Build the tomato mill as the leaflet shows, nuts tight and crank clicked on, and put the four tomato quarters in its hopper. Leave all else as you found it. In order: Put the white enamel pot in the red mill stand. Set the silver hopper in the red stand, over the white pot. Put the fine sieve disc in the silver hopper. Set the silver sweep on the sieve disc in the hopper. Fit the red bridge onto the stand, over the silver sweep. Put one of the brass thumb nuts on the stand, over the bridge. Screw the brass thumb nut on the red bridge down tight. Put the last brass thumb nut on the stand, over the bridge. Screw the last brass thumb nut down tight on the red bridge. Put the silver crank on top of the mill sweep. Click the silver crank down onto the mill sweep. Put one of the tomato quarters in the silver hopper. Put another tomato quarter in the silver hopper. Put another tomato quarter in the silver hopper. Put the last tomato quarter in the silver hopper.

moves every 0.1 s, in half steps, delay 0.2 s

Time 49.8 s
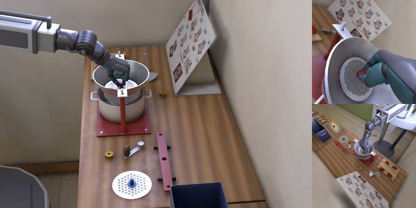C536 R466758638503600497594498534000t518541621i516561622m507533570r492528564l483531557e415705629

R500510500
R503510501
R503508501
hold
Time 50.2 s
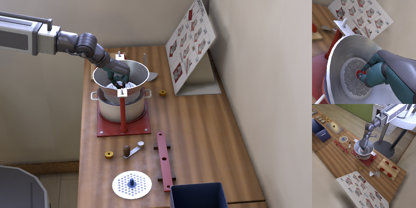C536 R466761638503600497594498534000t518541621i516561622m507533570r492528564l483531557e415707629

Rt499520491
hold
hold
Rt500510496i502489497r500500499
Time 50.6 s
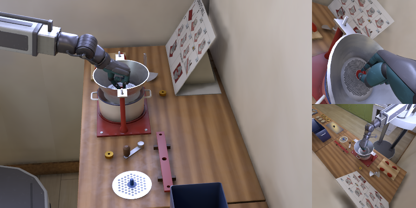C536 R466762638503600497594498534000t517541621i516561622m507533570r492528564l483531557e415708629

Rt501500500i500501500r500500501
Rt502499500r499500500
Rr500500499
Rt501499500i500501500r500500499
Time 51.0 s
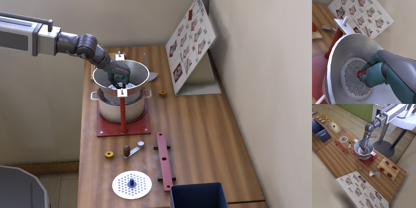C536 R466762638503600497594498534000t516540622i516561622m507533570r492528565l483531557e415708629

hold
Rt500496499i500504500
Ri500503500
R502498499t499497500m500500503r500500503l500500502
R502478499t498492501i499506501m500501510r500500505l500500508
R503454501t498492501m500501507r499502509l500500506
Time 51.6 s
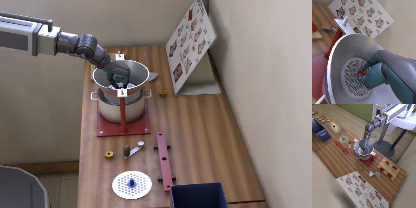C536 R466762638503600497594498534000t517537621i516565622m507533570r492528565l483531557e415708629

R514434513m500502510l500500506
R524426530m500502507r499501503l500502507
R533430551i500499500m499502507r500501504l499502507
R540438569500498500500i500498500r500501503l500501503
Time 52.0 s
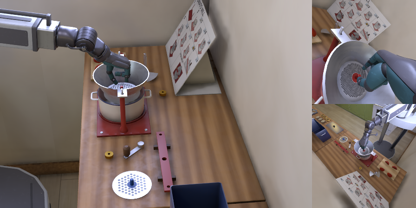C536 R467753639503600497594498534009t516529622i515571623m507534579r492530573l483530564e416700630

R543454584500496500500t500499500i500497500m500501503r500501502l500501502
R541472594503494501500l500501502
R537488598504494503500
R533502600504494503500
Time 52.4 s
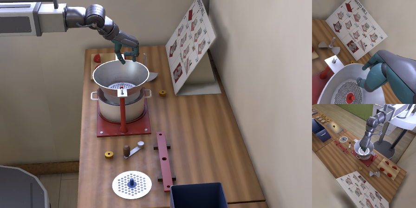C536 R475739654503600496594499535010t515528622i515570623m506536586r492531577l482532569e424689641

R531514601503494501500
R528524598503494501500
R522534596503494501500
R520542593503494501500
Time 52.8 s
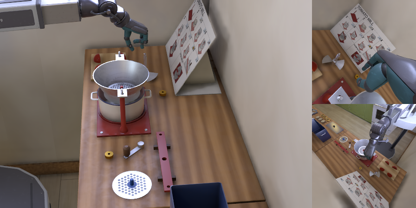C536 R483739676501600498592500540010t515527622i515568623m507536587r492531578l482533570e433689658

R517552586503494501500
R513558574503496501500
R507552548
R506538524
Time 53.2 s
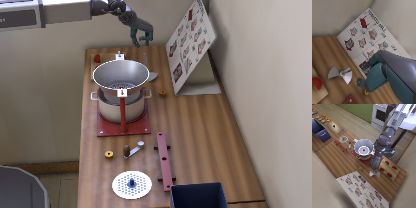C536 R487748697500600499590500544010t515527622i515568623m507536587r492531578l482533570e440696675

R502522508
hold
hold
hold
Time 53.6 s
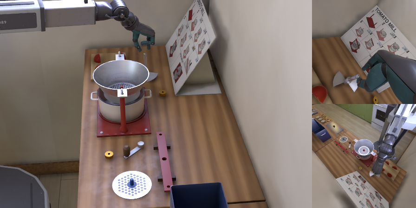C536 R488757704500600499590500544010t515527622i515568623m507536587r492531578l482533570e441704681

hold
hold
R503498496
hold
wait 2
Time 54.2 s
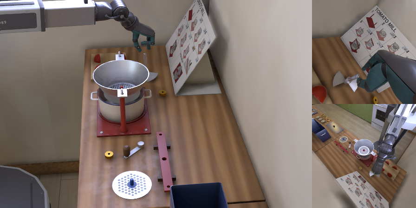C536 R488756704500600500590500544010t515527622i515568623m507536587r492531578l482533570e441704681

R499514498
R499528498
R502540499
R502546499t500502500i500497500
R500540500t500505500i501494499
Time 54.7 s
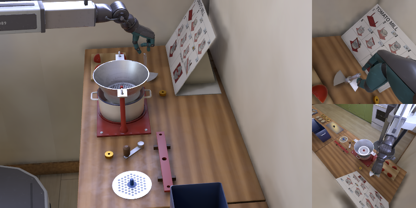C536 R488760704500600499590500544010t515527622i515568623m507536587r492531578l482533570e441706681

R500528500501498502500
R499514498t499505500i500497500
R501504497500500500500t499505500i499501500
Rt500505500
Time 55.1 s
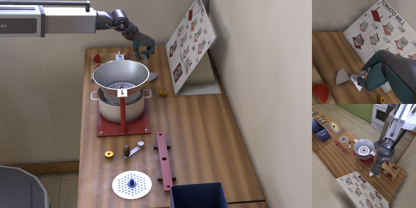C536 R488768704500600500589501545004t515531622i516563622m507536587r492531578l482533570e442713681

Rt500504500i500498500
Rt500505500i501496499
Rt500505500i500499500
Rt501505498i501496499m500500499l501500500
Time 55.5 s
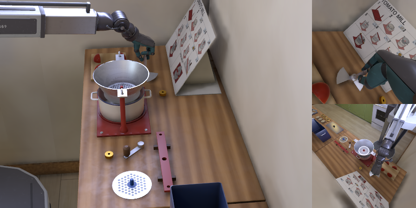C536 R488768704500600500589500545000t515536622i516563622m507536587r492531578l482533570e442714680

Rt502512494i502487497m500499496r500499496l501499497
Rt502518491i503478494m500498496l501499496
Rt502519491m500498496r500499496l502499496
R501496497t502520491i503479493m500498496r500499496l502500496
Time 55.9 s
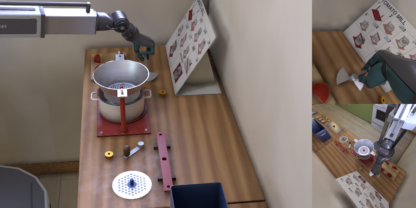C536 R488769704500600500589501545000t515538622i516562622m507536585r492531576l482532569e442714680

R501478497t503522490i503481494m500498496r500499496l502500496
R501454497m500499496r500499496l501499496
R501426488m500499496r500499496l500499496
R502406477m500499496r500499496l500499496
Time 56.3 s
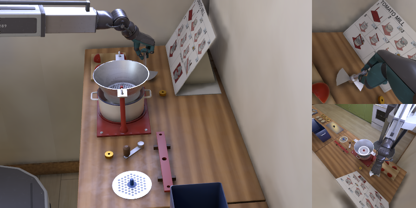C536 R488765704500600500589501545000t515537622i516560622m507534581r492530572l484531563e441712680

R502402465m500499496r500499496
R501406457m500499496r500499496l500500498
R498410447500502500500i503482494m500499496r500500496l500501498
R496414439m500499496
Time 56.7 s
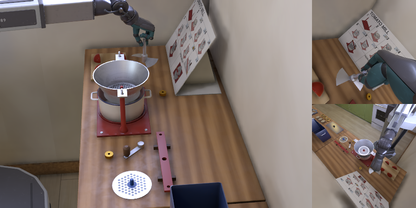C536 R488745698500600500589500545000t515537622i516560622m507533576r492528568l483530559e441696676

R494422431500504500500
R490428427i503480494m500500497r500500497
R484436421499504503500
R481444415499504503500
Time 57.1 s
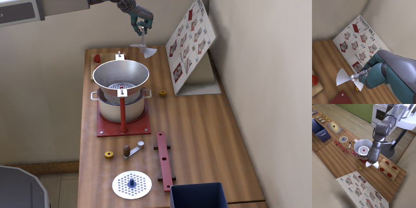C536 R486727684500600500590500543000t515538622i516561622m507532572r492529565l483531556e439681666

R477458411500504500500
R471472407500504500500
R464492406498504501500
R460510408498504501500
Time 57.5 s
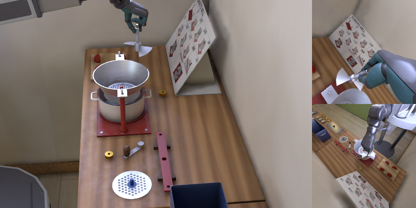C536 R481716666500600500592500540000t515538622i516560622m507532570r492528564l483531556e434670651

R458532414498504501500
R459550424500504500500
R465564439500504500500
R471572456
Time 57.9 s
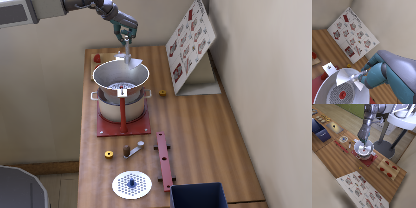C536 R472720646500600500593500537000t515538622i516560622m507532570r492528564l483531556e425672635

R483562475
R494544488498502501500
R500522496
hold
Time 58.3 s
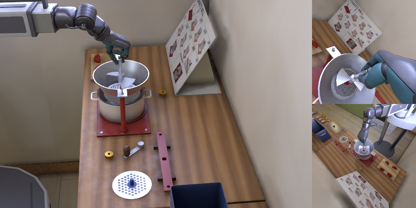C536 R467734638500600500593500536000t515538622i516560622m507532570r492528564l483531556e417684627

R501500502
hold
hold
hold
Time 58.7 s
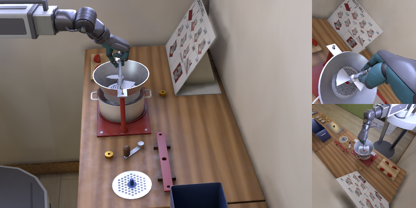C536 R466736637500600500594500535000t515538622i516560622m507532570r492528564l483531556e417687627

R503498501
hold
hold
hold
R503502501
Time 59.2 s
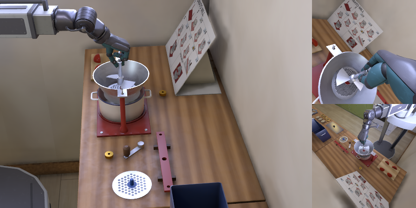C536 R466736638500600500594500535000t515538622i516560622m507532570r492528564l483531556e417686627

R503506501
R504510500
R504510500
R503510501
R502510499
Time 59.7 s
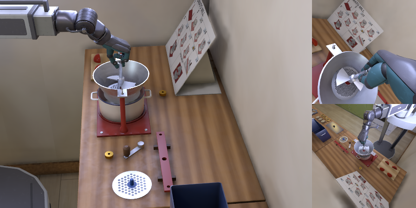C536 R467737638500600500594500535000t515538622i516560622m507532570r492528564l483531556e418687627

R502510499
R500510500
R500510500
R501510502
